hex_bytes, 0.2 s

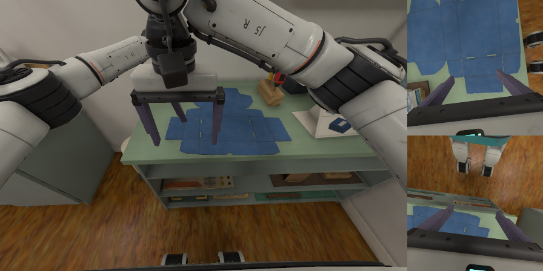R -44 249 221, 0 100 0, -100 0 -3, 128. L -83 352 493, 22 97 10, 3 10 -99, 128. Base. Head -2 47. Camera 452, 0 73 68, 100 0 0

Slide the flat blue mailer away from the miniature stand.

8008008008008008000007827C77B882075084B000800800800800800
